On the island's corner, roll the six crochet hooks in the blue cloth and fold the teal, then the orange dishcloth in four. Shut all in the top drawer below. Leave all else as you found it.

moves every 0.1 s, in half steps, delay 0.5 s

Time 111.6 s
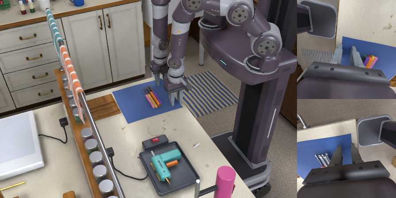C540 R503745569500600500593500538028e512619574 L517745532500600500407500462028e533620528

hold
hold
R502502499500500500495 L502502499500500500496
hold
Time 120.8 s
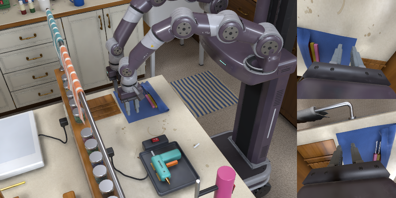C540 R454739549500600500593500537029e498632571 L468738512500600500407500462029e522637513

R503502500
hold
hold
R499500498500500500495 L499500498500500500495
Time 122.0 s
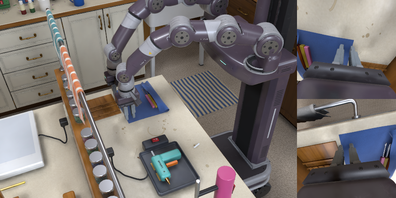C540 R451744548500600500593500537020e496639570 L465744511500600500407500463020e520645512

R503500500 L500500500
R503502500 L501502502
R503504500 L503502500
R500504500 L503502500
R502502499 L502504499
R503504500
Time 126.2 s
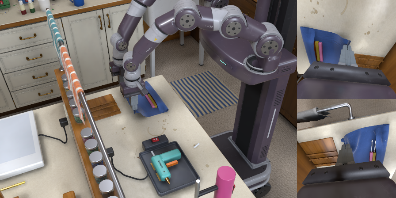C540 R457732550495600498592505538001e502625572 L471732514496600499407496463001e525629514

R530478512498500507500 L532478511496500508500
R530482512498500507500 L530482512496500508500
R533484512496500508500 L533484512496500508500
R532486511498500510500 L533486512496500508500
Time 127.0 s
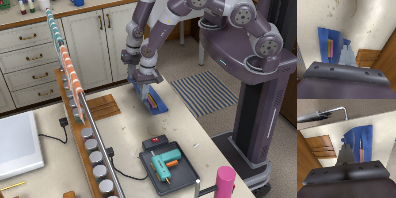C540 R469722555483598493591518537001e514608577 L483722519483598493409482463001e536611519

R534496514498500510500 L534496514496500508500
R534500514495500509500 L534500514495500509500
R536504512495500509500 L534504514496500511500
R534506511498500510500 L533506512498500510500
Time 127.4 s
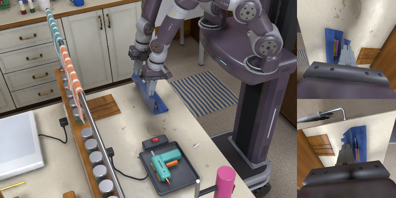C540 R476720558477597491590525537001e519604579 L490720521477597491410475463001e541607522

R533508512498500510500 L532508511496500508500
R530510512498500510500e550524524 L530512509496500508500e521510507
R522510508497500505500 L529514510496500508500
R512506503498500501500 L527514512496500508500
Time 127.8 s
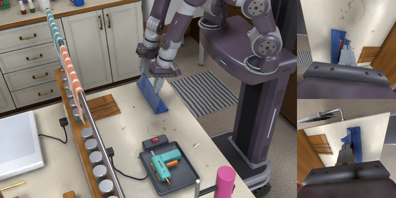C540 R483720561470595488588533536001e530605584 L497720524470595488412468464001e549606524

L518508506498500507500
L510502500
L504500499
hold
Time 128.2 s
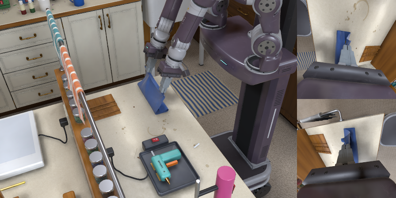C540 R488722563464592485585539535001e541611590 L503722527464592485415461465001e556609526

hold
R507504502 L504504502
R515512506 L510510502500500497500
R518518506e495506497 L511512504
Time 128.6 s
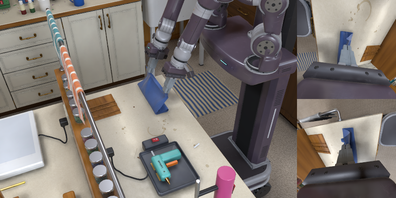C540 R489722563464592486585539535001e541611590 L505724527461591484416458466001e559611527

R519522508500500500500e493506495 L512514506502500496500
R522524508e493510495 L512516506502500496500
R523526507e496510495 L514518504502500496500
R519522508500502500500e495510497 L514518504e497506503
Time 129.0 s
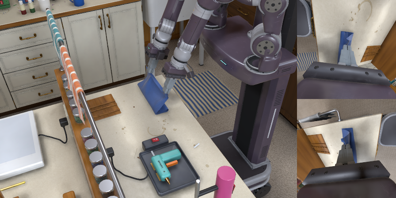C540 R490724564464592486585538535001e542611590 L506725528462591485415459466001e559612527

R518520509500502503500 L514518504500500503500
R517518505497500505500e491508492 L515518506499500506500
R517516502497500505500e486506488 L517516505498500507500e512514503
R516518500497500505500 L515518503497500505500
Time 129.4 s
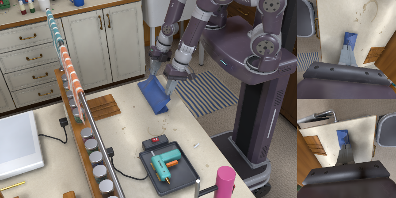C540 R494729565465592486585538535001e540613589 L508729529465593486414462465001e558614528

R511518504498500507500 L514520504497500505500
R511518504498500507500 L511520504498500507500
R510520502498500507500 L508520504498500507500
R507522499498500510500 L507520502496500508500
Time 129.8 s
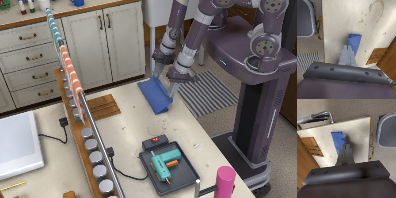C540 R497733567462591485585541534001e539615588 L511733530462591485415459465001e560617529

R504520499498500510500 L504520499496500508500
R504516499499500508500 L503518500498500507500
hold
hold
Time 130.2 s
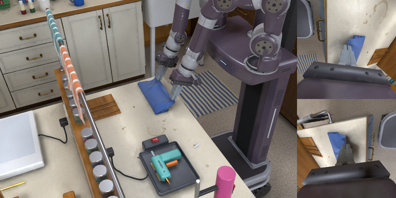C540 R499738567458589483583545533001e539620587 L513738531458589483417455466001e562623530

L502498499
hold
hold
R502498499500500500510 L500498500498500501510
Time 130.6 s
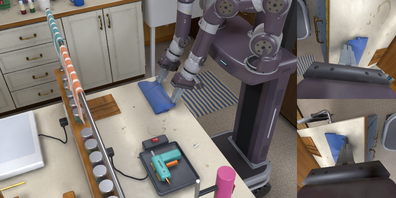C540 R500741567453586482580550533001e539623586 L513741531454587481419451467001e564627531

R502498499500500500518 L500498500498500501519
L503496500
R501496502 L503496500
hold
hold
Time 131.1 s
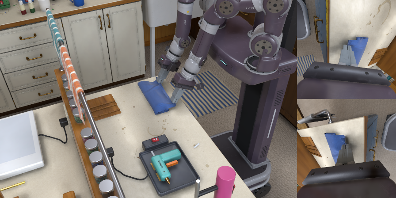C540 R500741567453586482580550533004e539624585 L514741531454587481420451467002e564627531

hold
hold
R504490502502500490500 L506490501504500492500
R508482504505500481500e512474518 L510478502507502487500
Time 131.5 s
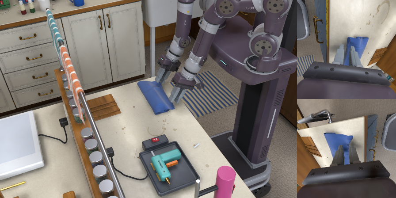C540 R500741567453586482580550533019e539623586 L514741531454587481420450467020e565627531

R508478504504498476500 L511474501507502484500
R508478504505498478513 L510478500507500484500
R504478499507500479500 L507480492509500482500
R498480488508500481517 L505480483509500482500
R495482478508500481500 L507482471506500482500
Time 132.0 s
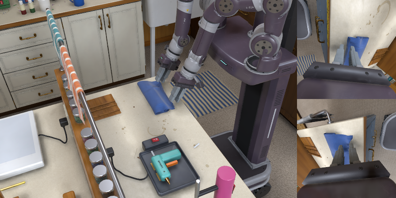C540 R500739568457589484582546533019e539622586 L514739531457589482418454467020e564626531

R492482471506500482513 L507482461506500482500
R489484468506500485500 L505484458506500485500
R487484464504500486500 L505486458506500485500
R492490473504500489500 L505490468504500489500
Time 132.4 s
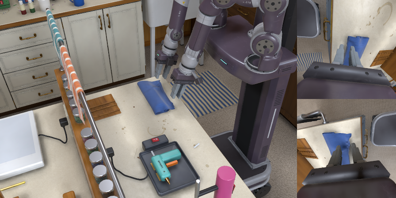C540 R501734567473596488589529536045e536614586 L516734530470595489412468465020e558615528

R496494485
hold
Re507502505
hold
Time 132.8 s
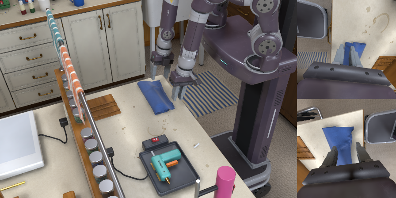C540 R500731562484598492591517537058e526609578 L517731522480598493409479464020e551610523

hold
hold
Re505502503
Re507502505
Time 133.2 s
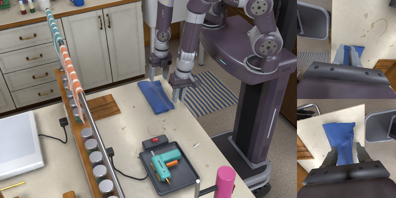C540 R499731559488599494592513537058e519606572 L517730519484598494408483464020e547607520

Re507502505
Re507504505
Re508504507
Re511504507
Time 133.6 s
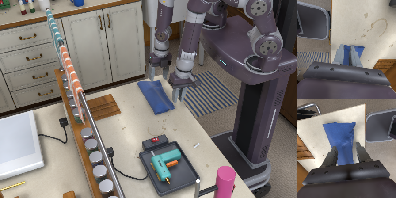C540 R499731559488599493592514537058e520607573 L517730519484598494409483463020e547607520

Re513506510
Re517508512
Re524510517
R499498496502500499512e521510514 L502498493500500497500
R497496487503500495500e515508506 L502496483502500493500
R494494477504500489500 L501494476504500492500
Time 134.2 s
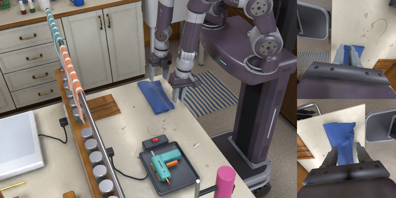C540 R499730559488599493592514537058e520607573 L517730519483598494409482464020e547607520

R499496467503500482500 L504496473504498492500
R510502464 L505500483502500493500
R515500465496498483500 L502498493500500497500
Le503502500
R506498495 L501498502
